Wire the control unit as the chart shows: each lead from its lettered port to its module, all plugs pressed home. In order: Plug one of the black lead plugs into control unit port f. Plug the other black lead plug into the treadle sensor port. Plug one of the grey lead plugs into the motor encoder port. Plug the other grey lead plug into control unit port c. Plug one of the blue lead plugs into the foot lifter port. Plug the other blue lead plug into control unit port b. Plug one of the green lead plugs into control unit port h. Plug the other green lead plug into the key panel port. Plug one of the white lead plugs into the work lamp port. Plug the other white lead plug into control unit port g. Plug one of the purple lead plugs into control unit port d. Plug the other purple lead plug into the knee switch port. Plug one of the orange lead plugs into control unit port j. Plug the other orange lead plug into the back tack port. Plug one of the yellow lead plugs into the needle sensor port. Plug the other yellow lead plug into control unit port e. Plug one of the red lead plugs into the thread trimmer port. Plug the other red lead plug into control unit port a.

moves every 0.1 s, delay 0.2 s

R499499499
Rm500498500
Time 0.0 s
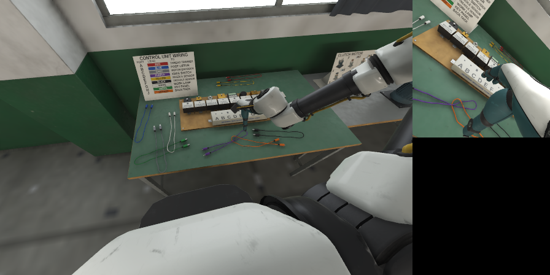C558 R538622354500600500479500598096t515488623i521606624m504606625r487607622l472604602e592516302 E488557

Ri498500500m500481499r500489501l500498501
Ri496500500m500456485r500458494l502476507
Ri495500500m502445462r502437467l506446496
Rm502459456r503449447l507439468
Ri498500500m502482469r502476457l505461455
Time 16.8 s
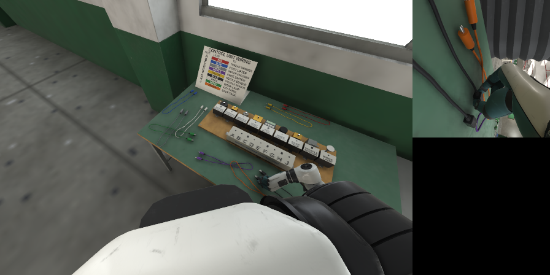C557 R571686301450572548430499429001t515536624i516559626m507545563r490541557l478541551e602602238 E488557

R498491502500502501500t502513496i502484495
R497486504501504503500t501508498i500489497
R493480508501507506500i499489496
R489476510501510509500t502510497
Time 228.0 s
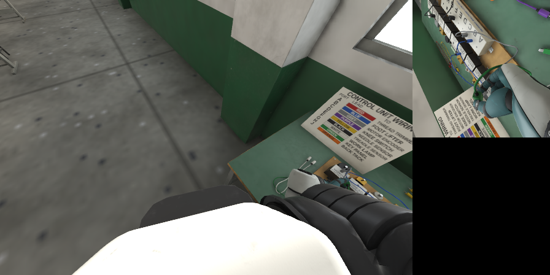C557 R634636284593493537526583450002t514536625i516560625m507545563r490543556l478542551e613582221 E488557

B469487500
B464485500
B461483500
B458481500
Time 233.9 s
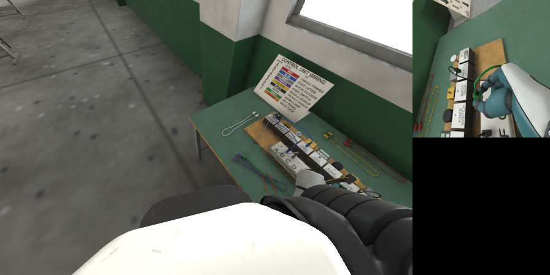C557 R639654285573549548537531412002t515536624i515560626m507545563r490543556l478542551e616576229 E488557

R501514498483493506500
R500515498486494505500
R499516498490495503500
R497515499494496502500
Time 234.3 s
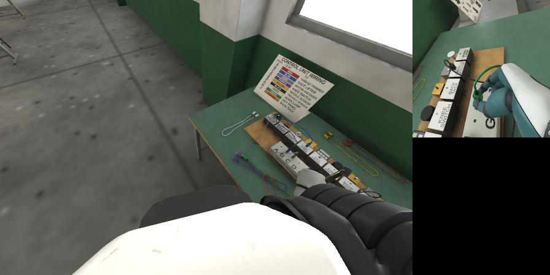C557 R640661283563565542545513412002t515536624i515560626m507545563r490543556l478542551e613581227 E488557

R496513499496498501500
R497507500
hold
hold
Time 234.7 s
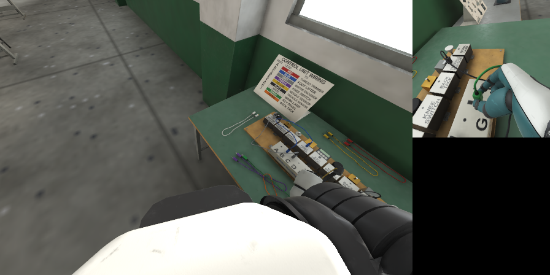C557 R639667282560570538548507413002t515536624i515560626m507545563r490543556l478542551e607590223 E488557

hold
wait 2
R499498500
hold
hold
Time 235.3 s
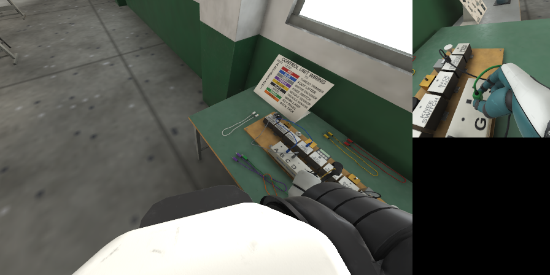C557 R639668282560570539548507413002t515536624i515560626m507545563r490543556l478542551e607590222 E488557

hold
R504499504499499500500
R509500507499499501500
R512501509499498501500
R512502509498498501500
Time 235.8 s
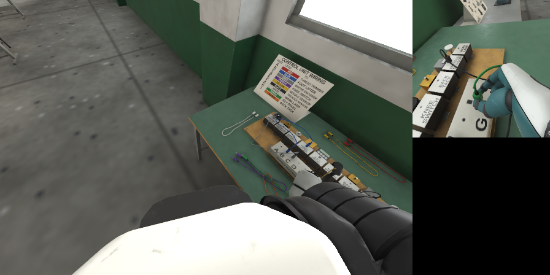C557 R641668283559571539549506413002t515536624i515560626m507545563r490543556l478542551e608589224 E488557

R510502507
R507502506499499501500
R504502503
R501502502
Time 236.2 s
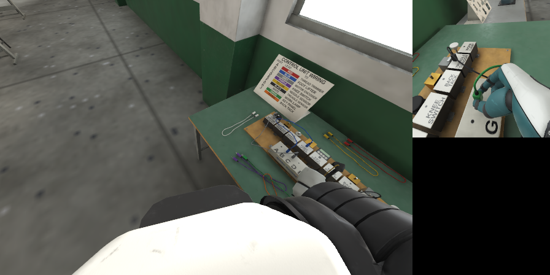C557 R646669286557572538551505414002t515536624i515560626m507545563r490543556l478542551e609589226 E488557

R499502501
R499502501
R499501501
R499501500
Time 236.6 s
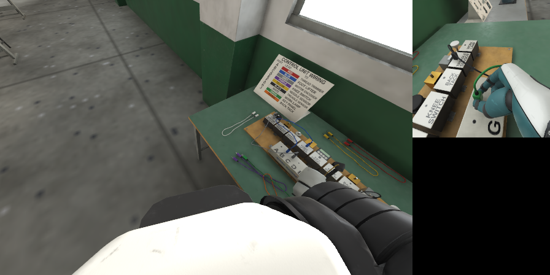C557 R646671287557573539551506414002t515536624i515560626m507545563r490543556l478542551e608591226 E488557

R499501500
hold
hold
hold
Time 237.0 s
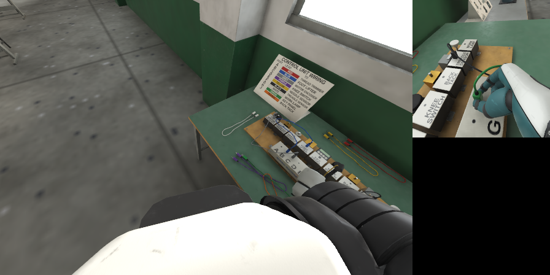C557 R646672286557573539551506414002t515536624i515560626m507545563r490543556l478542551e607592226 E488557

R499500501
R498502501
R498504500
R498505500t501512496i502487496
Rt501514495i503485495
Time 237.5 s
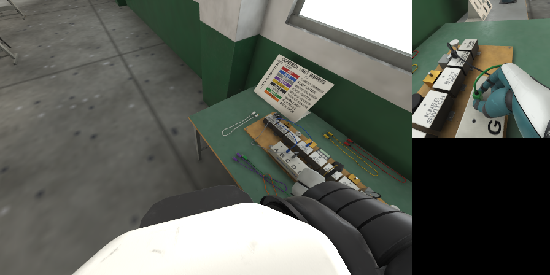C557 R646673287557572539551505414002t515536624i515560626m507545563r490543556l478542551e606594226 E488557

Rt501516494i503482494
Rt501518493i503480492
R499501501t501520492i503478491
Rt502522491i505476490
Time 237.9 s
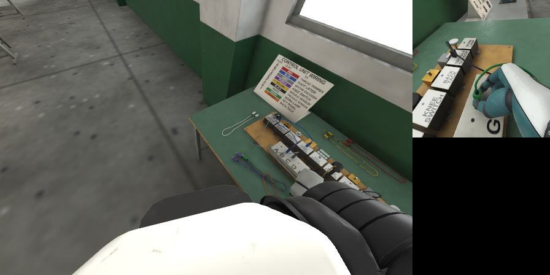C557 R646674287557572538551505414001t516537624i516560626m507545563r490543556l478542551e605595226 E488557

hold
hold
R499500501t501519492i504479491r500500501l500499501
R499499501t500508497i502489496m500499505r500500503l501498502
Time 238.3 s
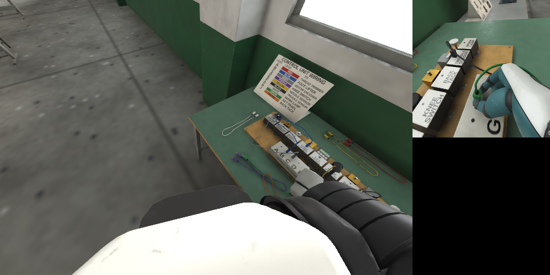C557 R647674287557572538551505414000t516537624i515560626m507545563r490543556l478542551e605595226 E488557

R498498501t499496500i500501499m499499509r500499505l500499505
R498498501t499492500i499506500m499499506r500498505l501498505
Rt499492500r500499504
R499497501499500499500i500505500m500500502l500500502
R499491501497500498500t500498500i500502500r500500502l500500502
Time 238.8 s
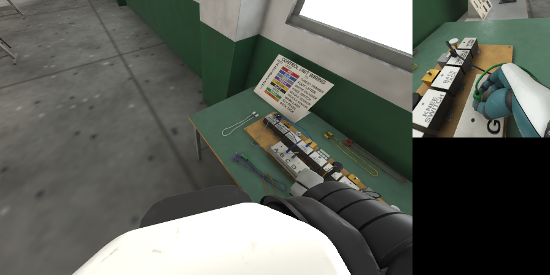C557 R646674287557573538551506414007t515532624i515563625m506544570r490542561l478540556e605594225 E488557

R499486502495500496500m500500502r500500502
R500482502493500495500i500499500m500500502r500500502l500500502
R500483502493500495500m500500502
R499488502r500499501l501500501
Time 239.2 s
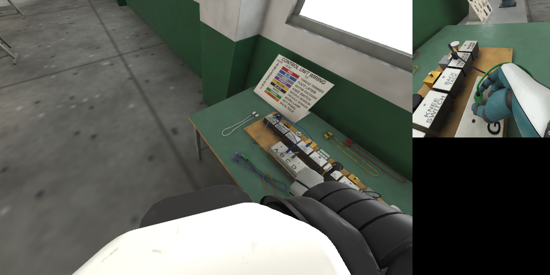C557 R647669287560572534551498414012t515528624i515566625m506544573r490542564l478539558e606594227 E488557

Rr500499501
R499498500
Ri499500500r500499501
hold
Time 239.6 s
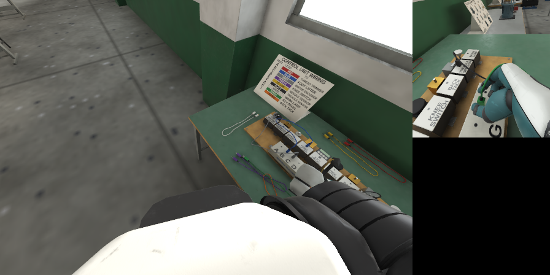C557 R647667287562572532551494414011t515528624i515565625m506544574r490541565l479539559e606594227 E488557

hold
hold
hold
Ri500499500
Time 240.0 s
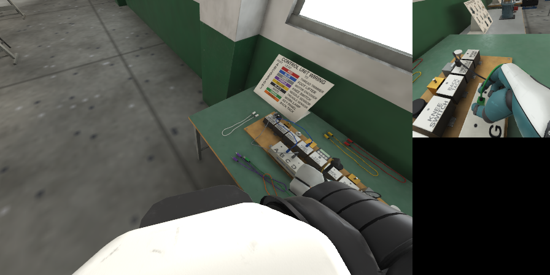C557 R647667287562572532551494414012t515528624i515566625m506544574r490540566l479539559e606594227 E488557

Rt500504500i500495500
R498500497
R497502495i500495500
R497502495t500503500i500495500
